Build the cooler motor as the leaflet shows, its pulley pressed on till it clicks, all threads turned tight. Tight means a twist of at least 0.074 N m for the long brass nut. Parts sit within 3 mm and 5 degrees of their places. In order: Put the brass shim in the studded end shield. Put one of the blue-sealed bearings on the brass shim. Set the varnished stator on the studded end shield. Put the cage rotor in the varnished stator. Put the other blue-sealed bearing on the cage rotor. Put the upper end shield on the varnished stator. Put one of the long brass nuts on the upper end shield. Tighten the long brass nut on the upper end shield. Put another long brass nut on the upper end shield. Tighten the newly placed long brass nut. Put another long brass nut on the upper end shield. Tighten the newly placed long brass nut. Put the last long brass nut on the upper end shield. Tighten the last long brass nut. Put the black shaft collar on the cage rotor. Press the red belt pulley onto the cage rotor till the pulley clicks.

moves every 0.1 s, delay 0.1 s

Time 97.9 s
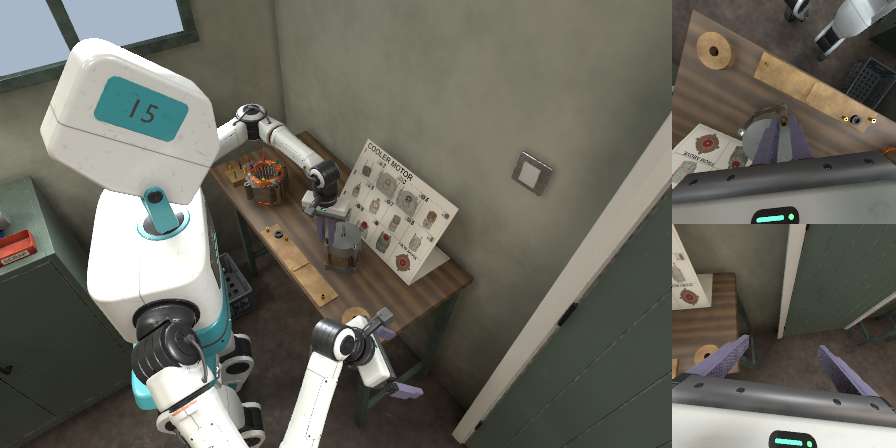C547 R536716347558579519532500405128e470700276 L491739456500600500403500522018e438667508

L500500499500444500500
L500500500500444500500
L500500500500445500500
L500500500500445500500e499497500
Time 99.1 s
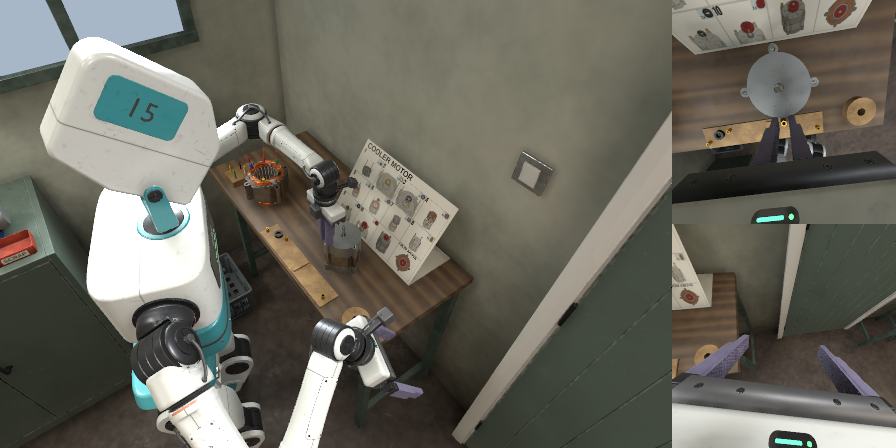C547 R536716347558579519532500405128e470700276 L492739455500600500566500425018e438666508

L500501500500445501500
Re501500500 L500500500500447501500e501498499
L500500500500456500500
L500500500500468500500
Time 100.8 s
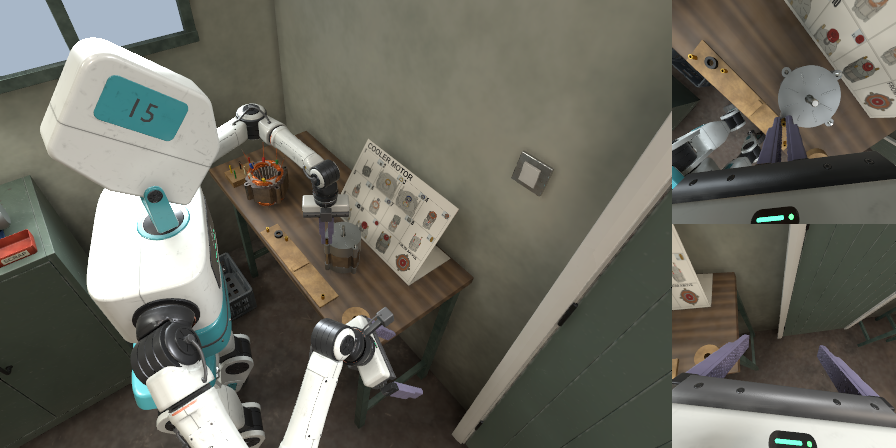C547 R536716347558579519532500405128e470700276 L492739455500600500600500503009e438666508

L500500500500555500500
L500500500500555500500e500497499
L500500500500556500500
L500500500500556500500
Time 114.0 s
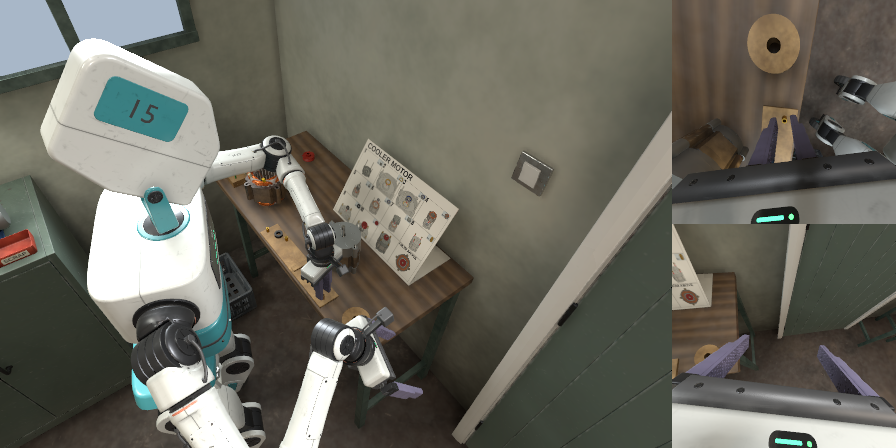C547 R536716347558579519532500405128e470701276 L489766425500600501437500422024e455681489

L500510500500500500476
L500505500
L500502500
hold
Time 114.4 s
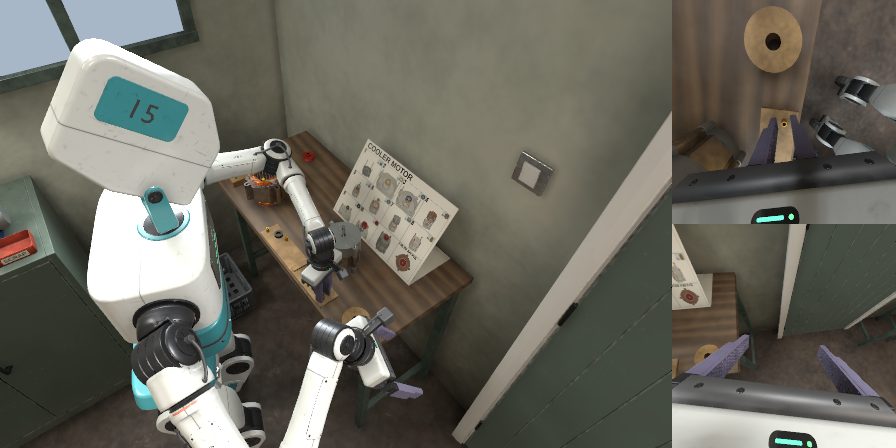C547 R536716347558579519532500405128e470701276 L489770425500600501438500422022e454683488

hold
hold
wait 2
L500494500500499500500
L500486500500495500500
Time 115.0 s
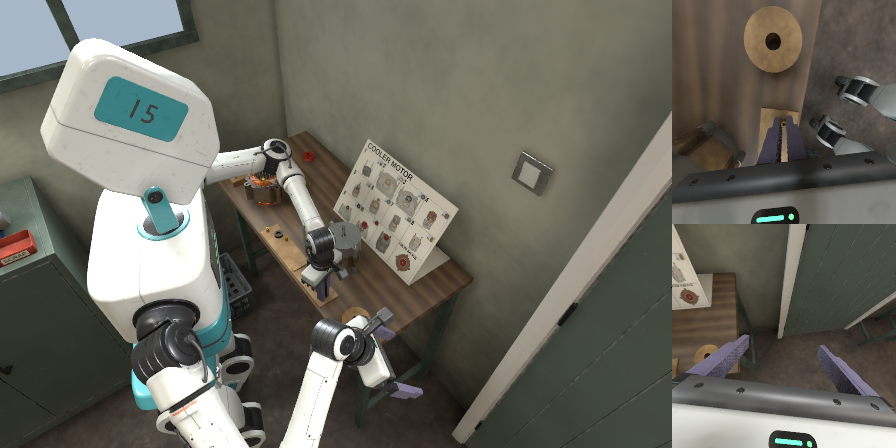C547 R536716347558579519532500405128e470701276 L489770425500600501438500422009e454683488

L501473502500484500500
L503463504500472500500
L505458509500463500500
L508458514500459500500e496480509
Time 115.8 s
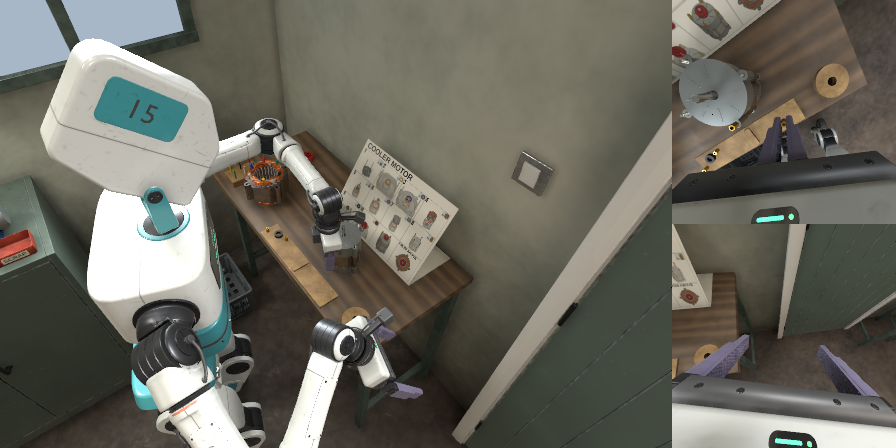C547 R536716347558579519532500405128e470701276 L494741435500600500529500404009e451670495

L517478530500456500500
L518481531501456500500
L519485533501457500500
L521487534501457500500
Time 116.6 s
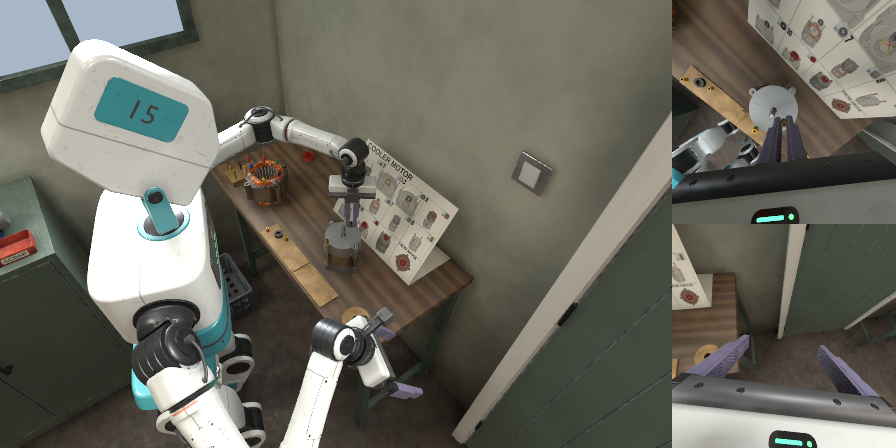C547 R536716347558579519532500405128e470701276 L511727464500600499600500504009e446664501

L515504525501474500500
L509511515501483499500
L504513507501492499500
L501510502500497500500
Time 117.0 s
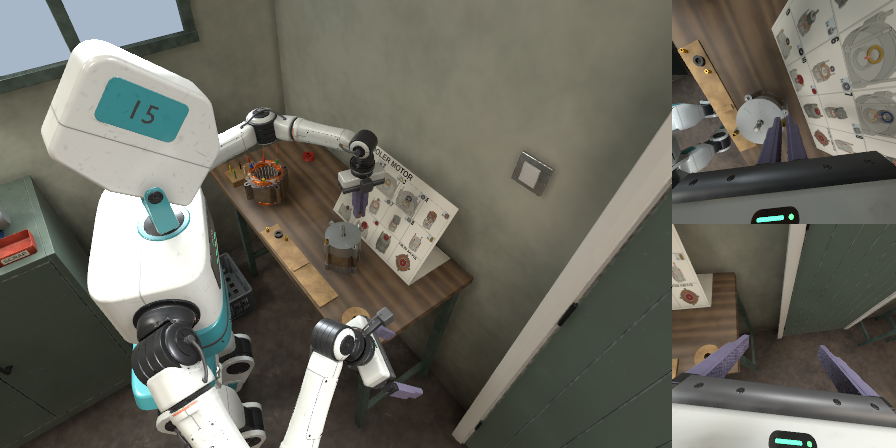C547 R536716347558579519532500405128e470701276 L517728473500600500593500536009e447665500

L500506500
hold
hold
hold
hold
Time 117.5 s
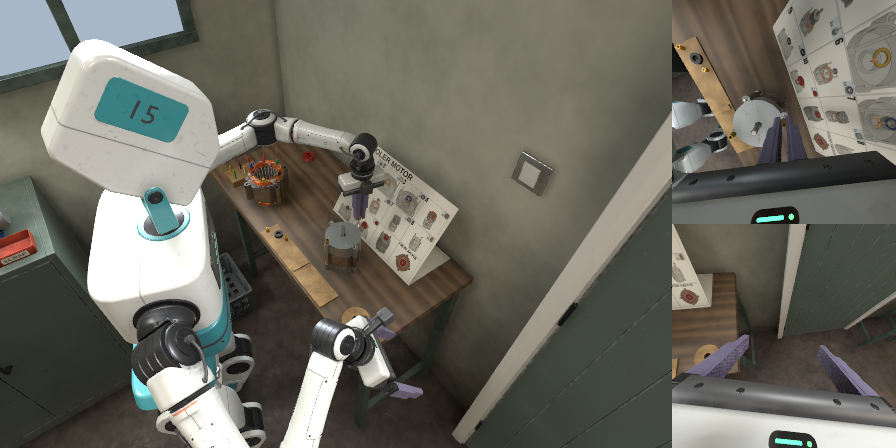C547 R536716347558579519532500405128e470701276 L517731474500600500592500539009e447666500

L500504500
L500508500
L500511500499500499500
L500512500
L500511500
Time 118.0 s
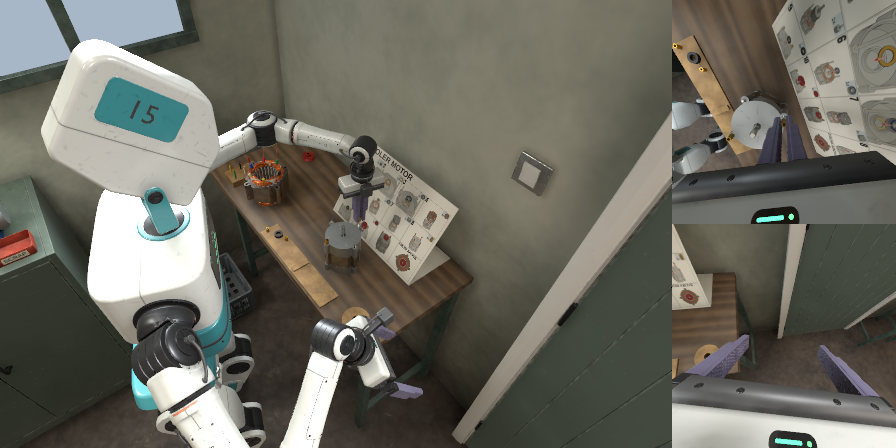C547 R536716347558579519532500405128e470701276 L517734474500600500592500539009e447668500

L500508500
L500507500
L500506500
hold
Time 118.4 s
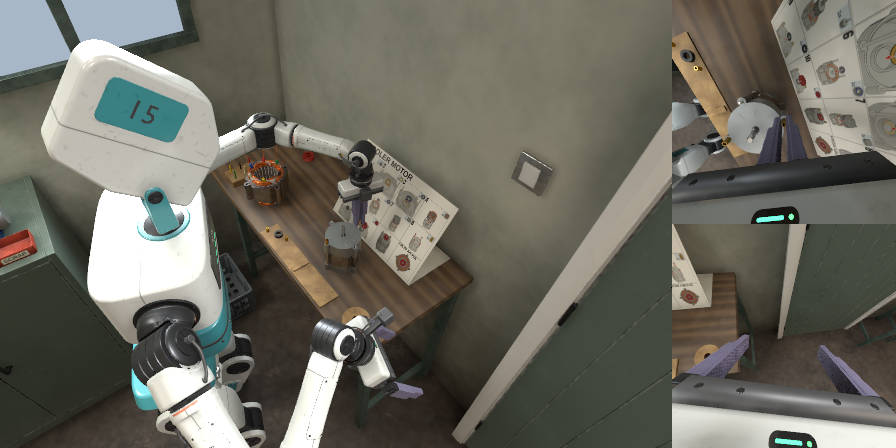C547 R536716347558579519532500405128e470701276 L517738474501600499592500539009e446669501

hold
L500501500500524500500
L500501500500547500500
L500501500501555500500e501497499
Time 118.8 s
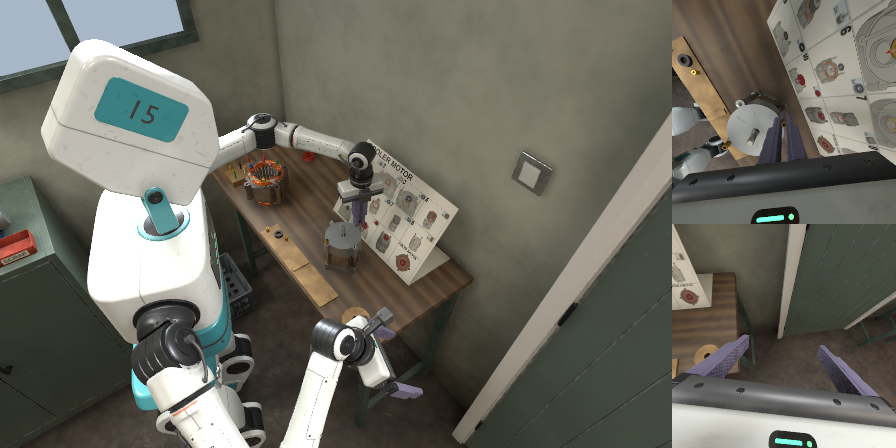C547 R536716347558579519532500405128e470701276 L517739474500600499597500526009e446670501

L500501500501555500500
L500501500500555499500
L499501500500556499500
L499501500500556499500
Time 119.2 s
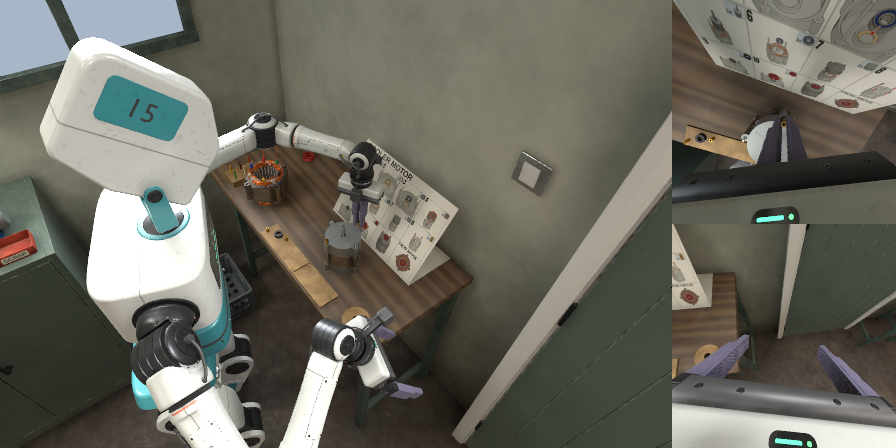C547 R536716347558579519532500405128e470701276 L517739474500600499589500455009e447669500

L499501500500556500500
L499501500500556500500
L499501500500555500500
L499501501500555500500
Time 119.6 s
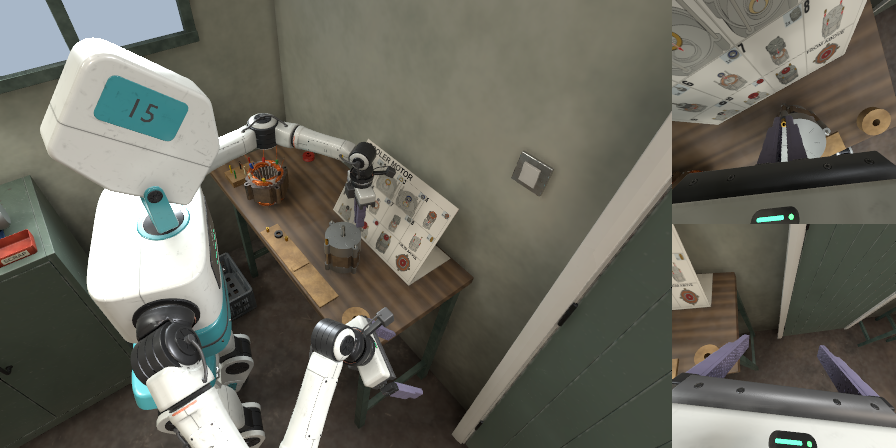C547 R536716347558579519532500405128e470701276 L517739474500600499516499401009e447669500

L499501501500556499500
L499501501500556499500
L499501501500556500500
L499501501501555500500
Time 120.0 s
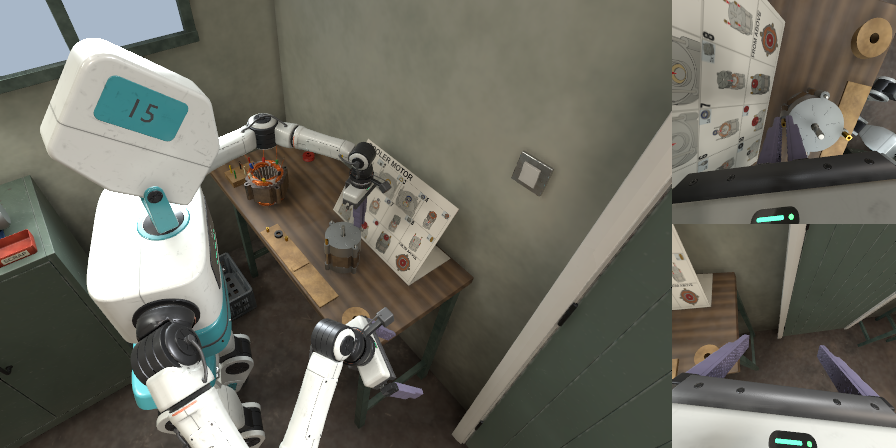C547 R536716347558579519532500405128e470701276 L517739474501600499437500422009e446670501

L499501501501555500500
L499501501501556500500e500497500
L500501501500556500500
L500501501500555500500
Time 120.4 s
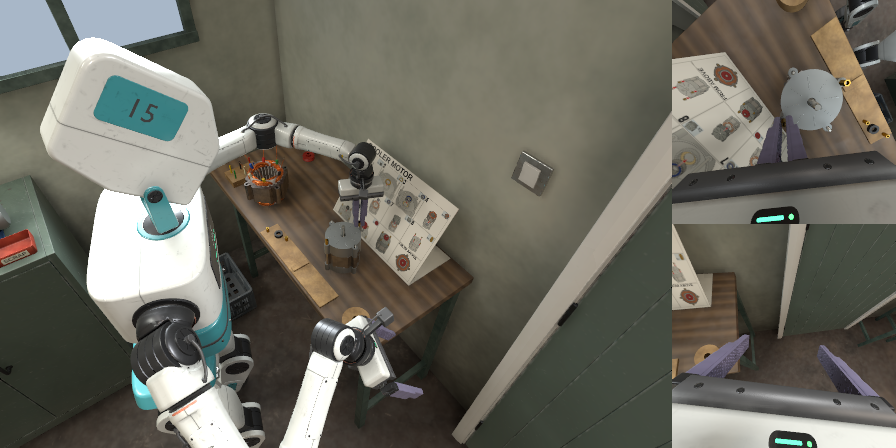C547 R536716347558579519532500405128e470701276 L517739473500600499400500494009e446669500

L500501501501555499500
L500501501501556499500
L500501501500556499500
L500501501500556500500
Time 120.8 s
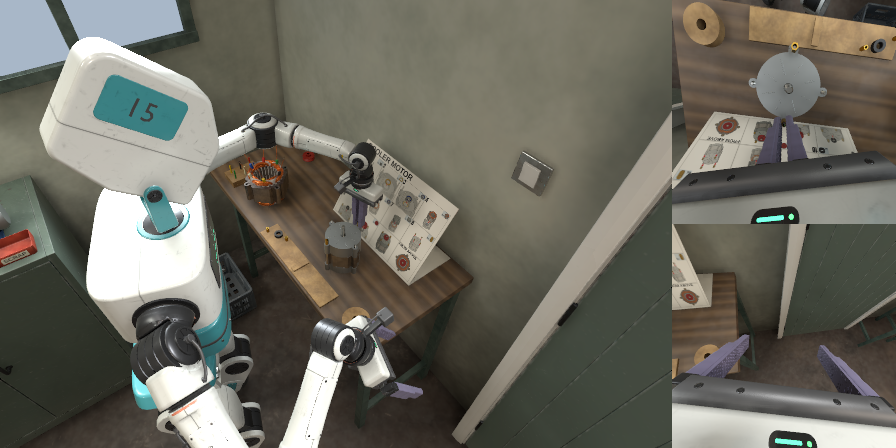C547 R536716347558579519532500405128e470700276 L517739473500600499429500570009e447669500

L500501501500552499500
L500501501500533499500
L500501501500514500510
L500501501500504500509
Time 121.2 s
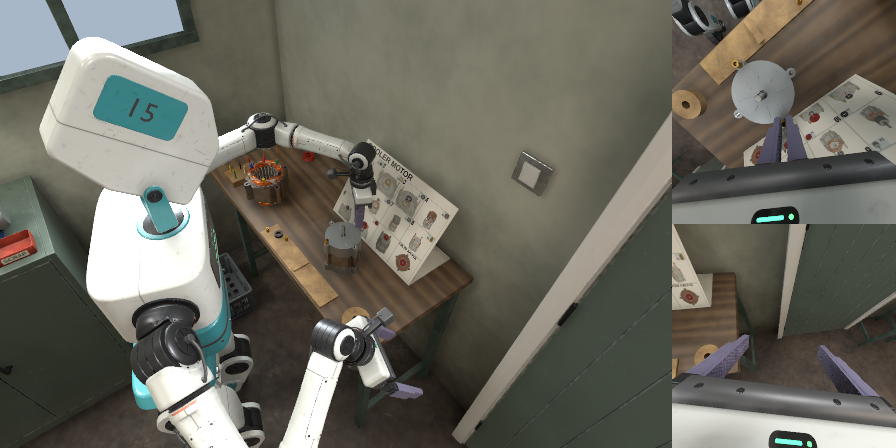C547 R536716347558579519532500405128e470700276 L517739474500600499491501600009e446669501

hold
hold
hold
hold
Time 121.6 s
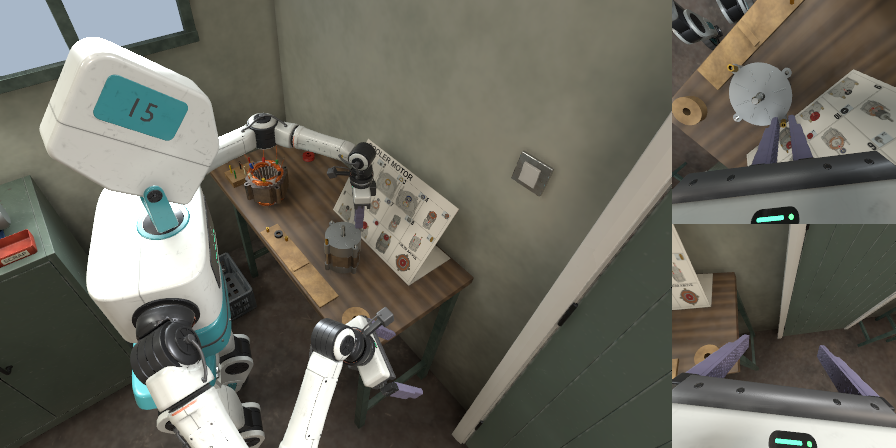C547 R536716347558579519532500405128e470701276 L517739474500600499495501600018e446669501

hold
hold
L501499500500476500500
L500499500500453500500
L500500499500445500500
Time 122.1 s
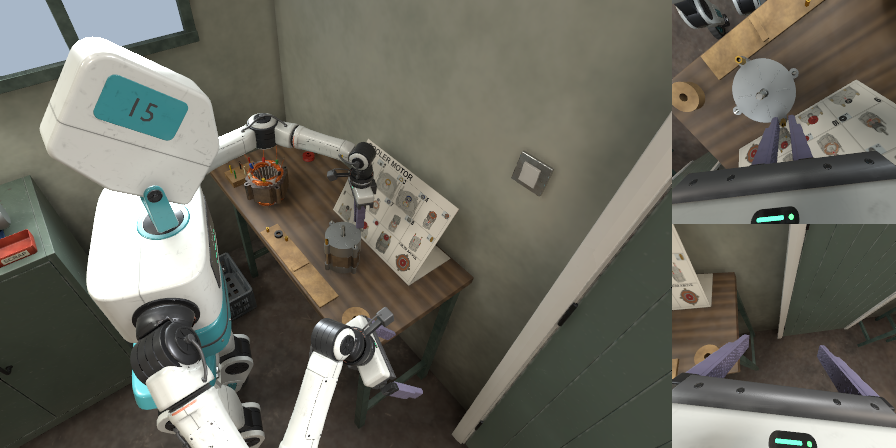C547 R536716347558579519532500405128e470700276 L517739474500600499471501596018e446669501

L500500500500445501500e501497499
L500500500499445501500
L500500500500444500500
L500500500500444500500
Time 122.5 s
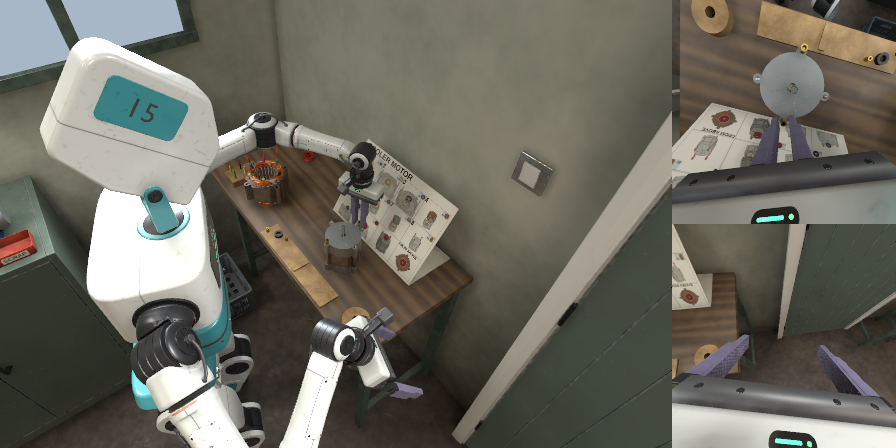C547 R536716347558579519532500405128e470701276 L517739474500600499410500543018e447669500

L500500500500444500500
L500500500500444500500
L500500500500445500500
L500500500499445500500
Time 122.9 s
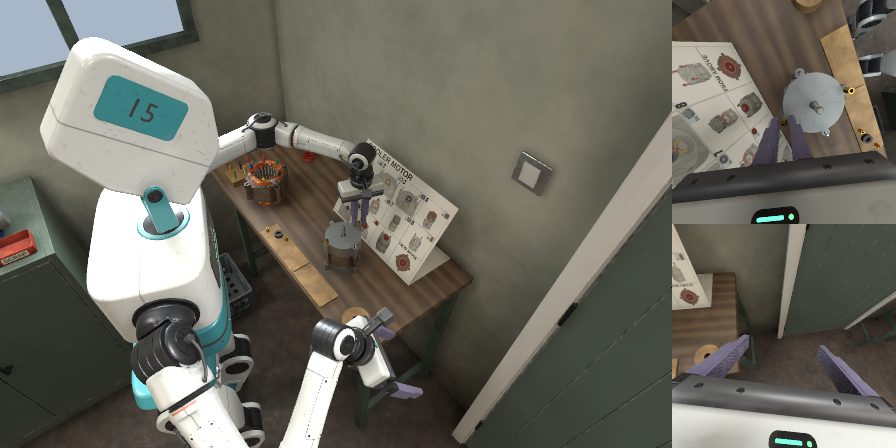C547 R536716347558579519532500405128e470701276 L517739474500600500408500461018e446669500

L500500500499444500500
L500500500500444500500
L500500500500445501500e501498499
L500500499500445500500
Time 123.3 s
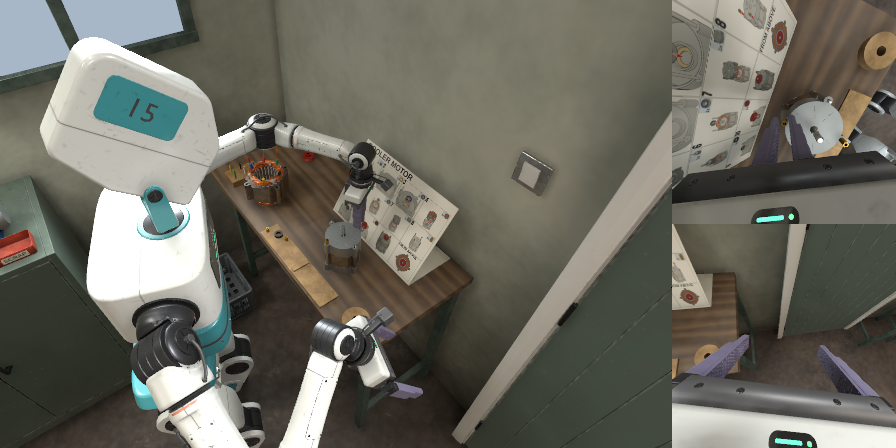C547 R536716347558579519532500405128e470701276 L517739474500600500457500409018e446670501

L500500500500444500500
L500500500500444500500
L500500500500444500500
L500500500500445500500
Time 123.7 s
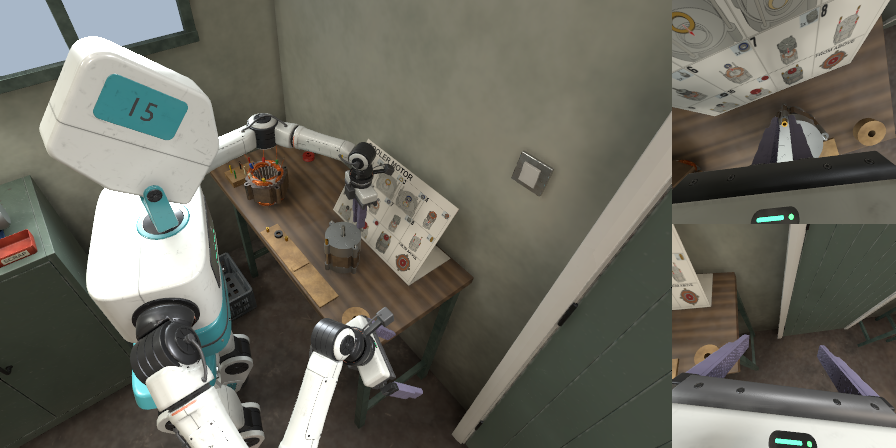C547 R536716347558579519532500405128e469700276 L517739474500600500548500412018e446669501

L500500500499445500500
L500500500499444500500e501498500
L500501500500444501500
L500500500500444501500
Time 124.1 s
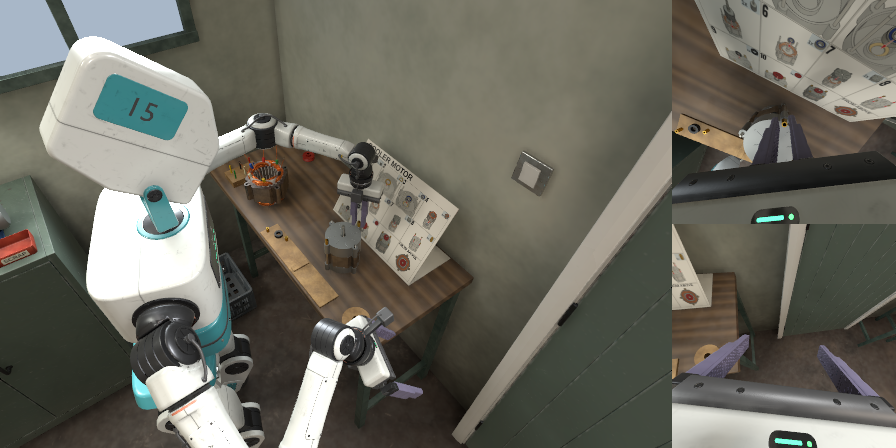C547 R536716347558579519532500405128e469700276 L517739474501600499597499477018e446669501

L500500500500446500500
L500500500500456500500
L500500500500469500500
L500500500500483500500
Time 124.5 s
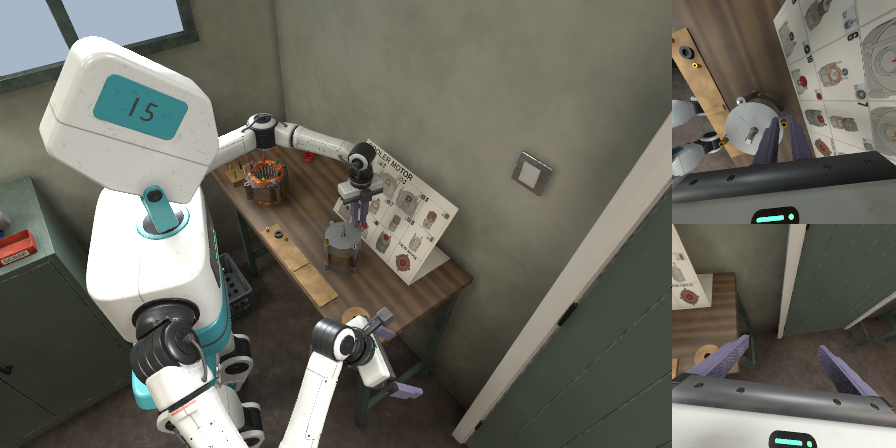C547 R536716347558579519532500405128e469700276 L517739474500600500588500547018e446670501

hold
hold
L500500500500500500482
hold
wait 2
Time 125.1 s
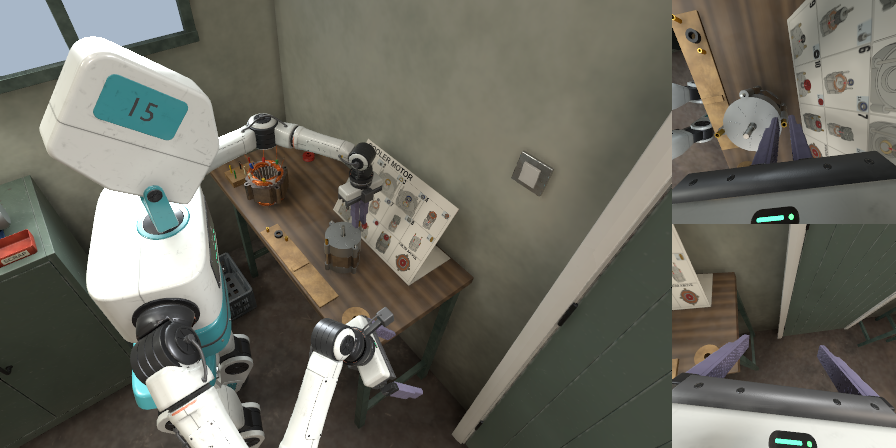C547 R536716347558579519532500405128e469700276 L517739474501600500583500555018e446670501

hold
hold
L500500500500504500500
L500500500500524500500
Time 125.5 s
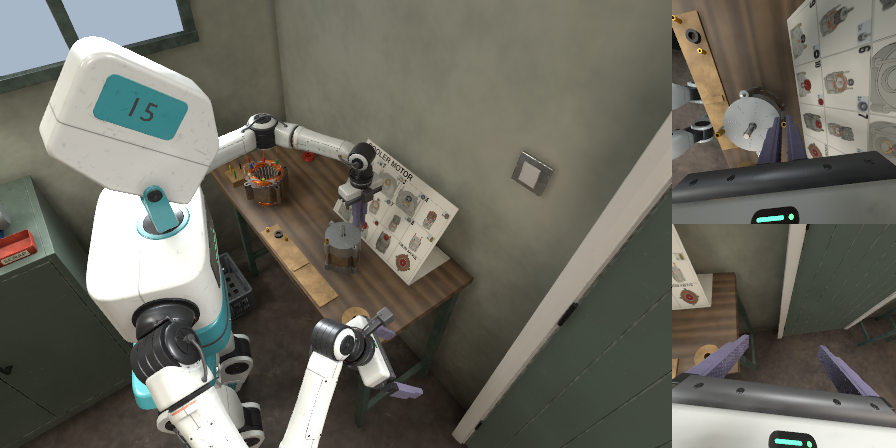C547 R536716347558579519532500405128e469700276 L517739474501600500583500555009e446670501

L500500500500544500500
L500500500500553500500
L500500500500555500500
L500500500500556500500
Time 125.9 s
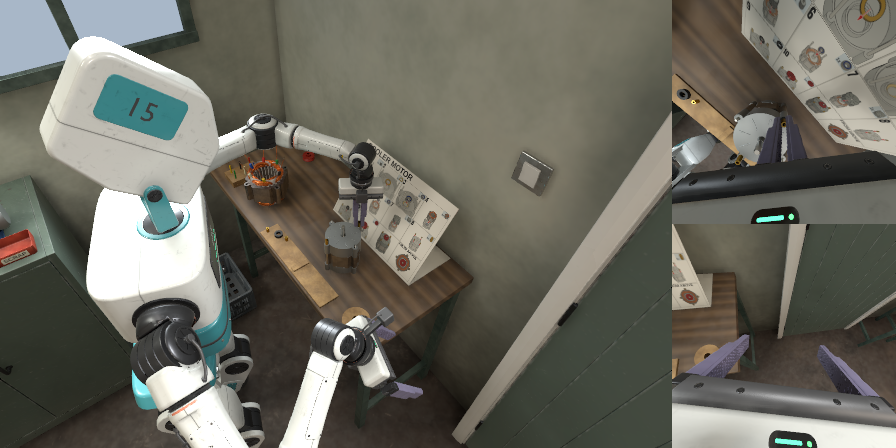C547 R536716347558579519532500405128e469700276 L517739474500600499600500504009e446670500

L500500500500556500500
L499500500500556499500
L499500500500556499500
L499500500500556500500e500497500
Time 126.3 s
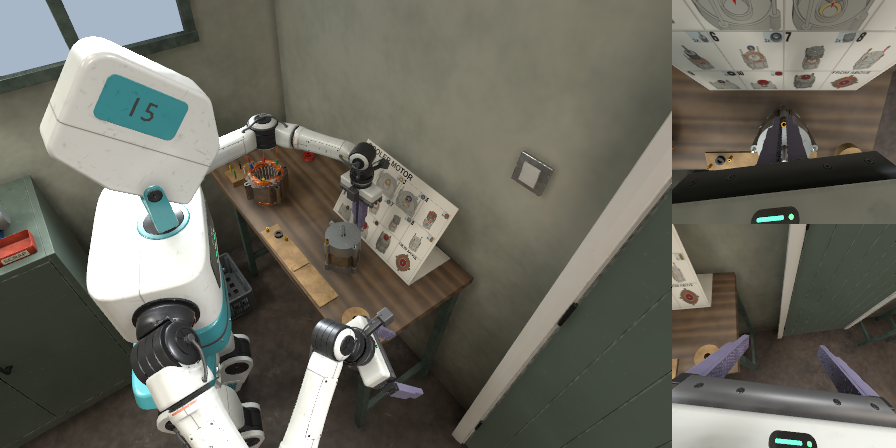C547 R536716347558579519532500405128e469700276 L517739474500600499561499421009e446670500

L499500500500555500500
L499500500500555499500
L499500501500556499500
L499500501500556500500
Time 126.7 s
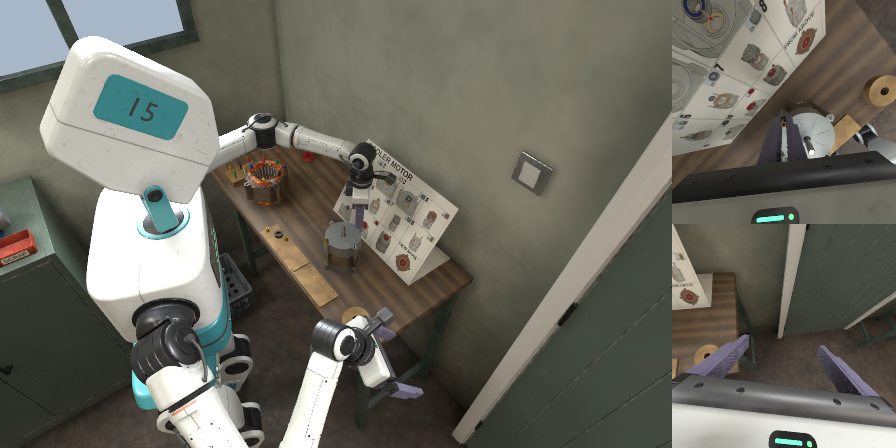C547 R536716347558579519532500405128e469700276 L517739474500600499483499402009e447669500

L499500501501555500500
L499500501501555500500
L499500501500556500500
L499500501500556500500
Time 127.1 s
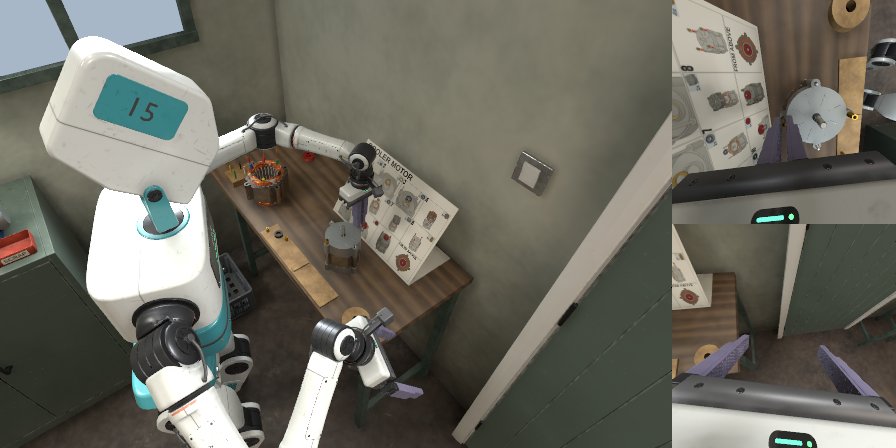C547 R536716347558579519532500405128e469700276 L517739473500600499421500438009e447669500

L499500501501556500500
L500500501501555499500
L500500502500555499500
L500500502500556500500
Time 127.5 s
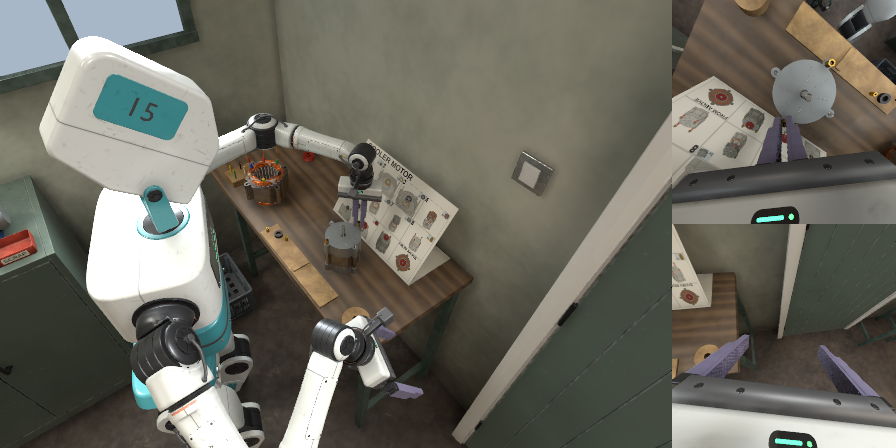C547 R536716347558579519532500405128e469700276 L517739473500600499404501528009e446670500

L500500501501556500500
L500500501501555499500
L500500501500553499500
L500500501500544499500
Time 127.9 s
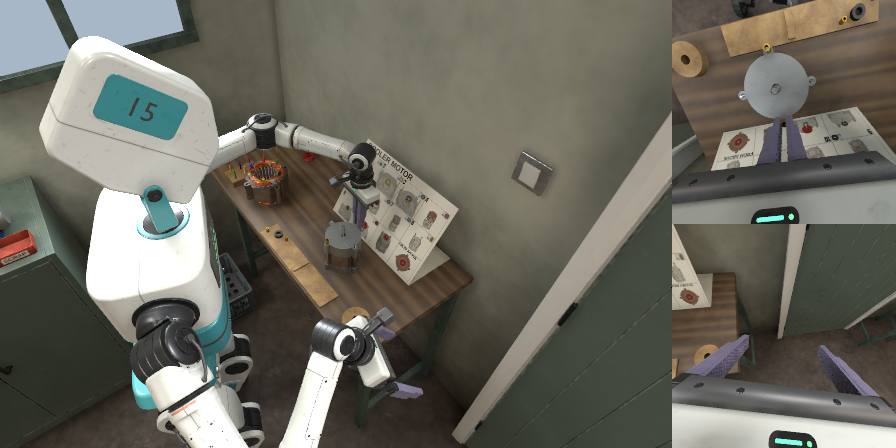C547 R536716347558579519532500405128e469700276 L517739474500600499456501590009e446670500

L500500501500531500510
L500500501500516500509
hold
hold
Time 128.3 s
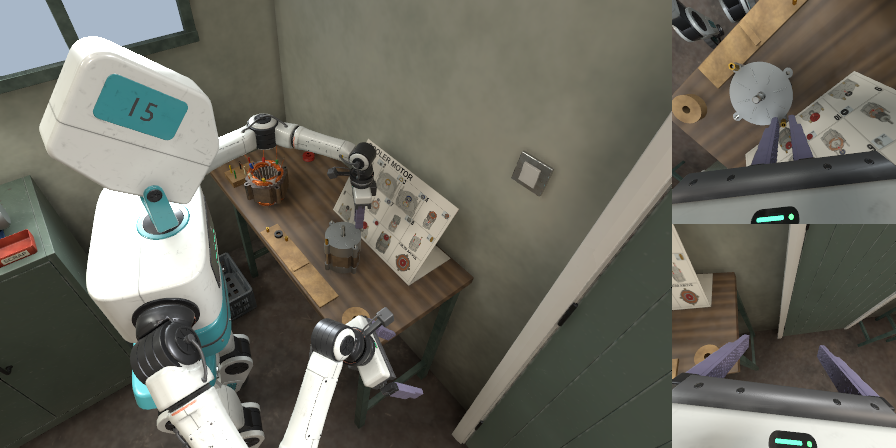C547 R536716347558579519532500405128e469700276 L517739474500600499493501600019e446670500

hold
hold
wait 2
L500500500500477500500e501496500
L500500500500454500500
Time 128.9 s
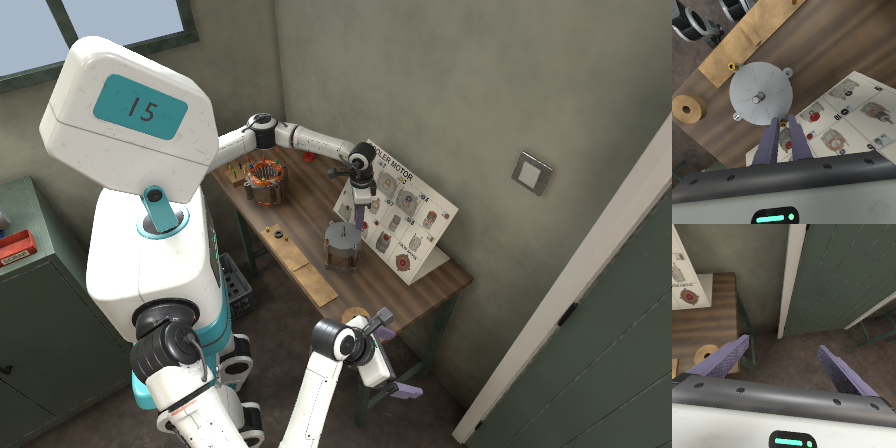C547 R536716347558579519532500405128e469700276 L517739474500600499489501599018e446670501

L501499500500445500500
L501500500500444500500
L500501500500444501500
L500500500500445501500
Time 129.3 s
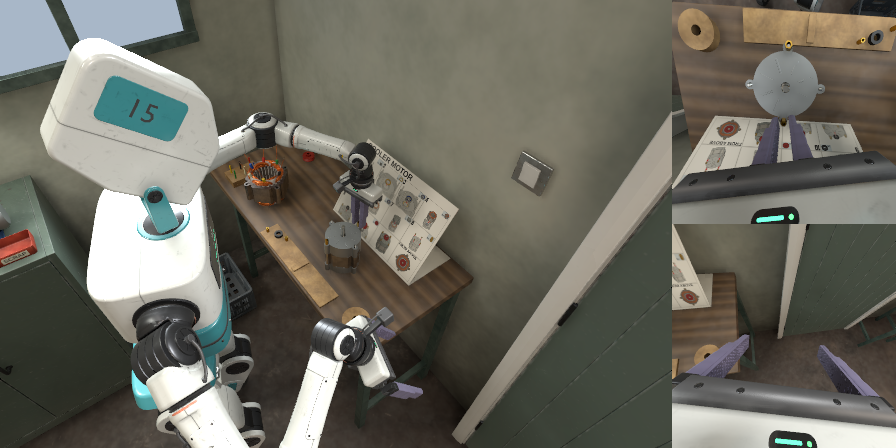C547 R536716347558579519532500405128e470701276 L517739474500600500420500559018e446669501

L500500500500445500500
L500500500500444500500
L500500500500444500500
L500500500500445500500
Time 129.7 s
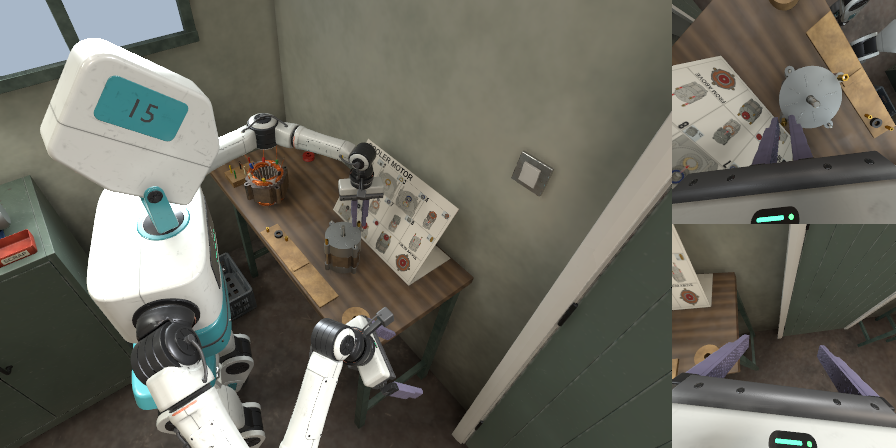C547 R536716347558579519532500405128e470701276 L517739474500600500402500480018e447669500

L499500500500445500500
L500500500499444500500
L500500500499444500500e501498500
L500500500500444500500
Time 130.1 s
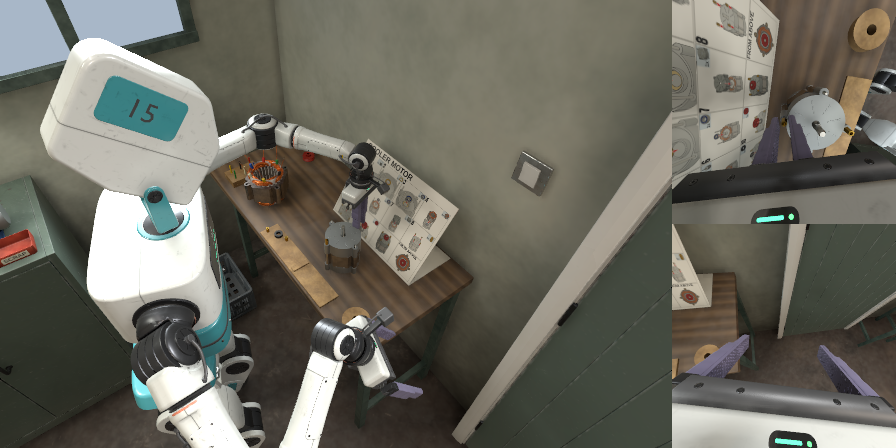C547 R536716347558579519532500405128e470701276 L517739474500600499449499414018e446670500

L500499500500444500500
L500500500500445500500
L500500500500445501500
L500500500500444501500
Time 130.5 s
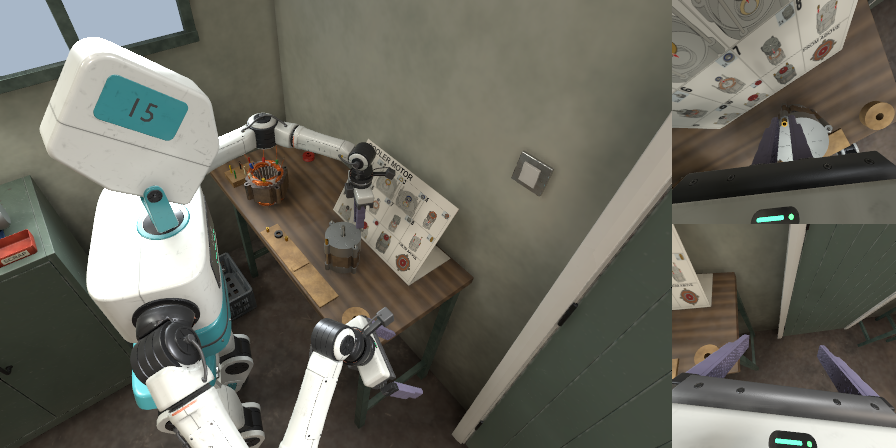C547 R536716347558579519532500405128e470701276 L517739474500600500529500404018e446669501

L500500500500444500500
L500500500500445500500
L500500500500445500500
L500500500500444500500e501496500
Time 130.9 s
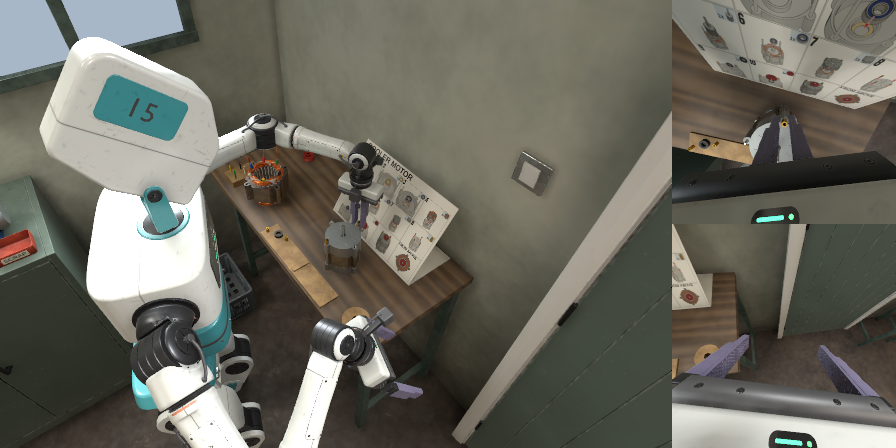C547 R536716347558579519532500405128e470701276 L517739474500600500591500458018e446670501

L500500500500444500500
L500500500499446500500
L500500500499456500500
L500500500500468501500
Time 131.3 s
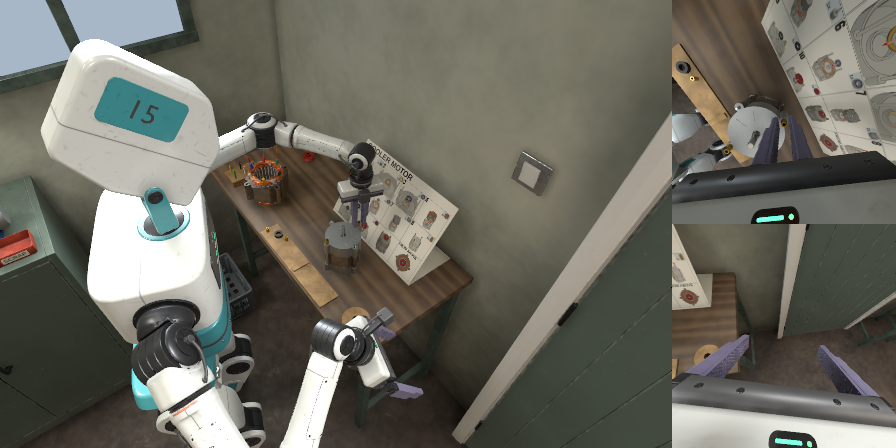C547 R536716347558579519532500405128e470701276 L517739474501600499593500537018e446669501

L500500500500483501500
hold
hold
L500500500500500500482
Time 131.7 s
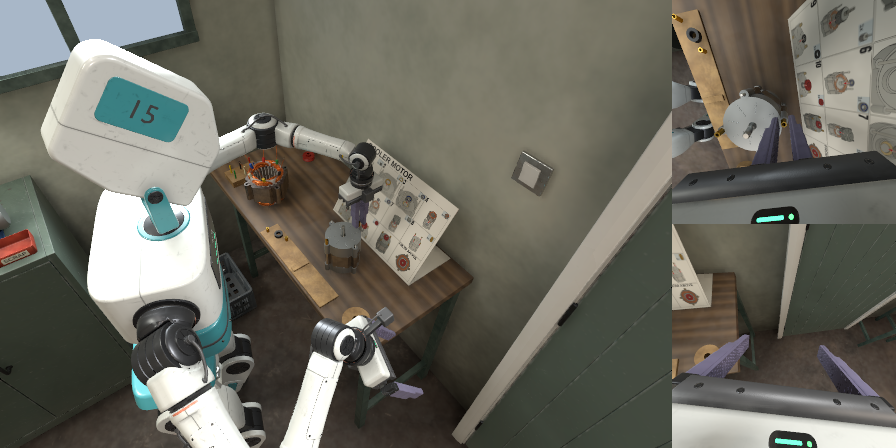C547 R536716347558579519532500405128e470701276 L517739474500600499583500556018e447669500

hold
hold
hold
hold
hold
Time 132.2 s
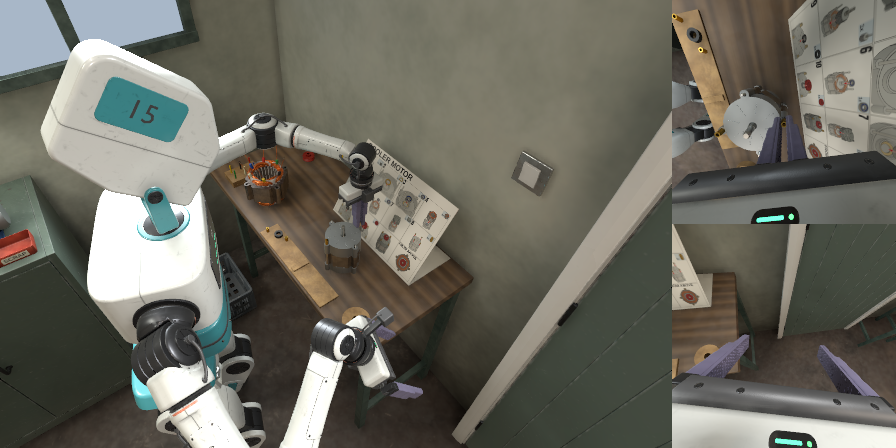C547 R536716347558579519532500405128e470701276 L517739474500600499583500556009e447669500

L500500500500504500500
L500500500500523500500
L500500500500544499500
L500500500500554499500
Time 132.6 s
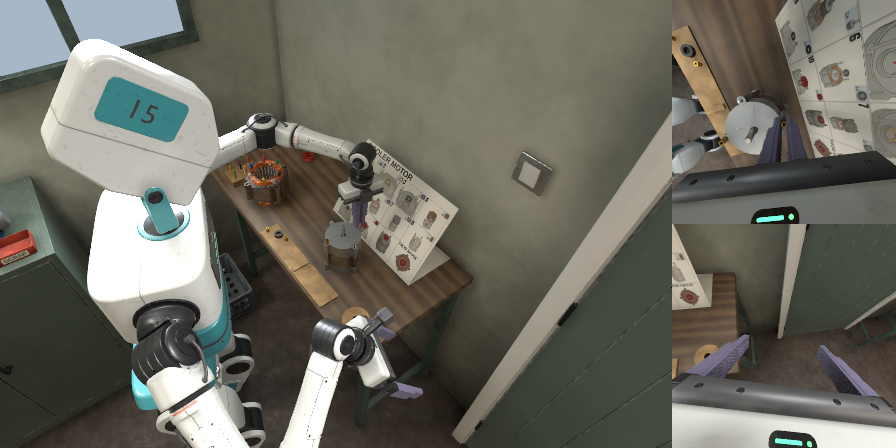C547 R536716347558579519532500405128e470701276 L517739474500600499594500535009e447669500

L500500500500556499500
L500500500500556500500
L500500500500555500500
L499500500500555499500
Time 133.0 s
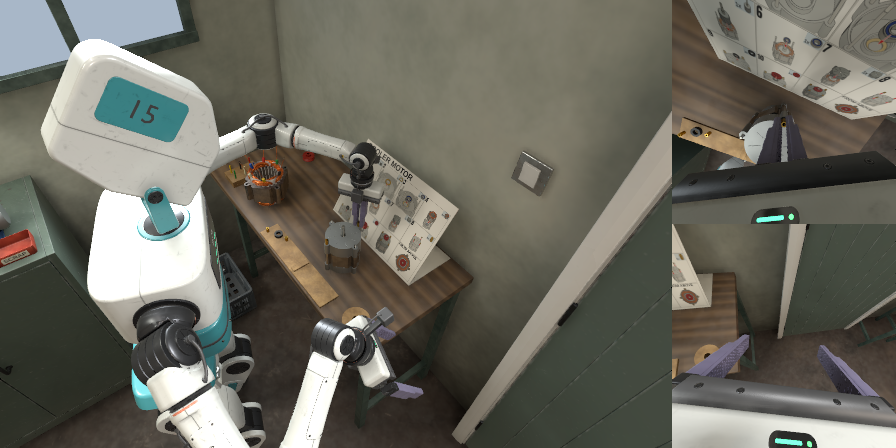C547 R536716347558579519532500405128e470701276 L517739474500600499589500454009e447670500

L499500500500556499500
L499500500500556499500
L499500500500556499500
L499500500500556500500
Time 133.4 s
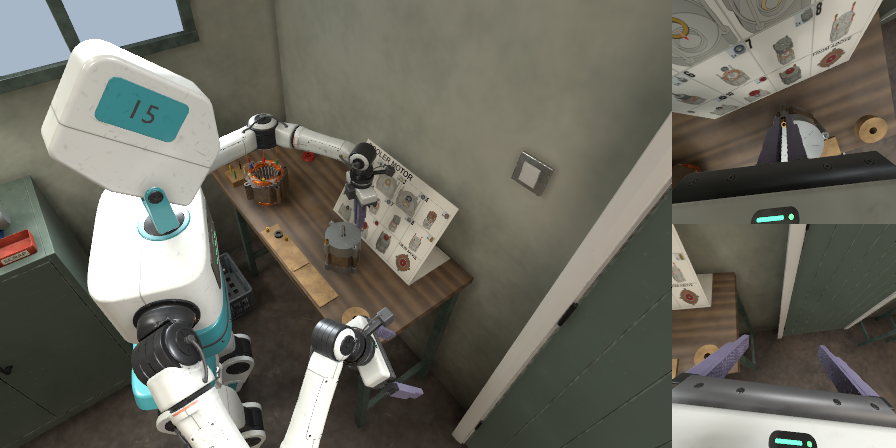C547 R536716347558579519532500405128e470701276 L517739474500600499525499403009e447670500

L499500501500555500500e500497500
L499500501500555500500
L499500501500556500500
L499500501500556499500
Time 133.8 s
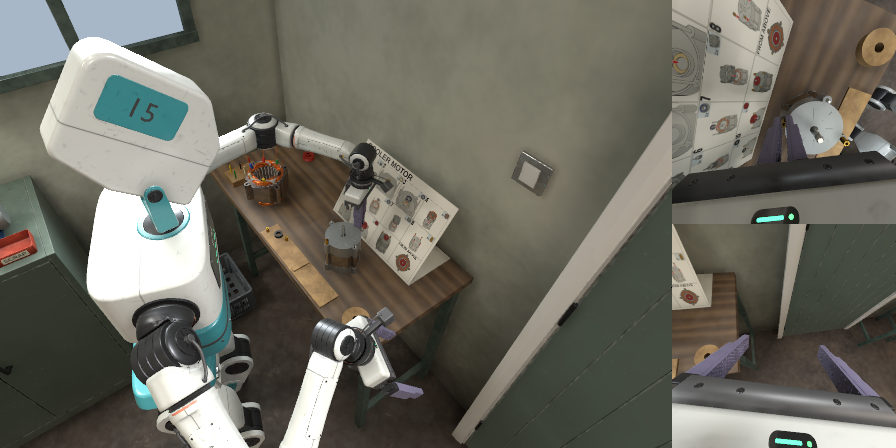C547 R536716347558579519532500405128e470701276 L517739474500600499445499417009e447669500

L499500501500555499500
L499500501500555500500
L499500501501556500500
L499500501501556500500
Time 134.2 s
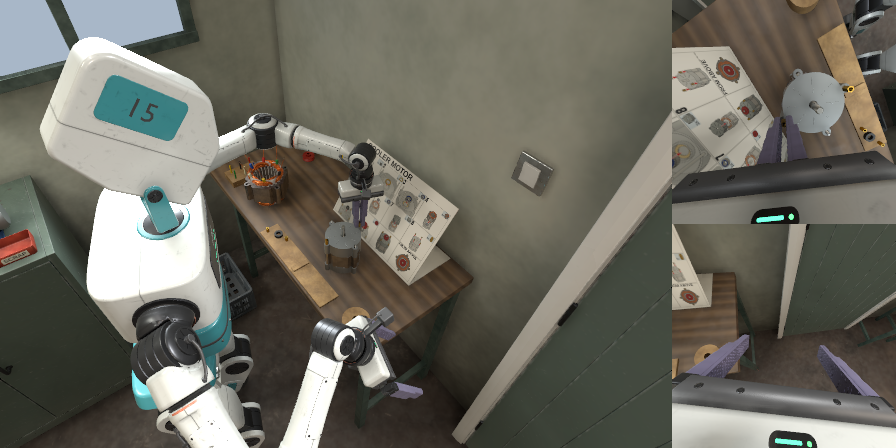C547 R536716347558579519532500405128e470701276 L517739473500600499401500485009e446669500

L500500502501555500500
L500500501501555500500
L500500501501556499500
L500500501500556499500
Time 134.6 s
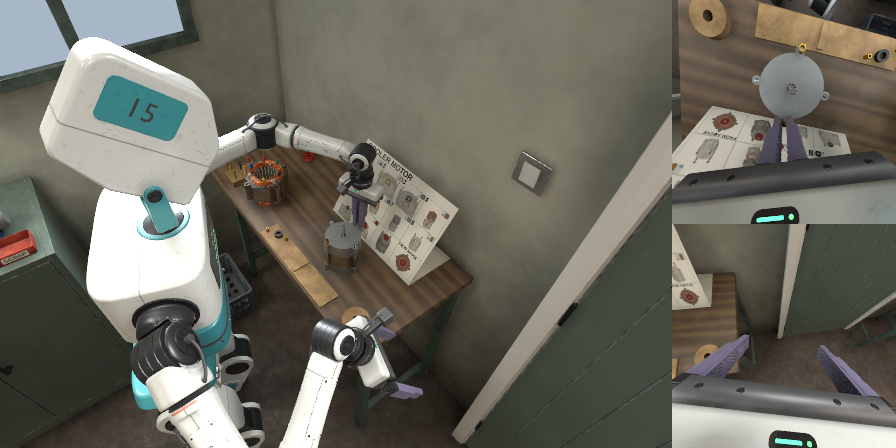C547 R536716347558579519532500405128e470701276 L517740473500600499416500555009e447670500

L500500501500554499500
L500500501500544499500
L500500501500532500510
L500500501500517500509
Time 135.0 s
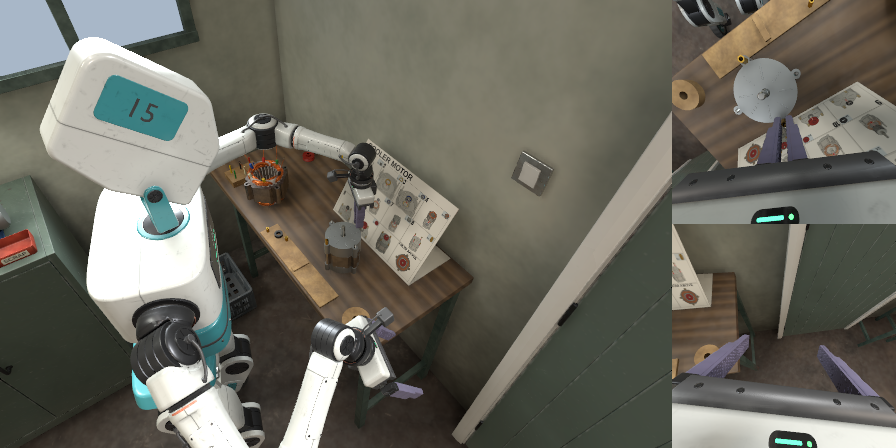C547 R536716347558579519532500405128e470701276 L517740474500600499484501599009e446670501

hold
hold
hold
hold
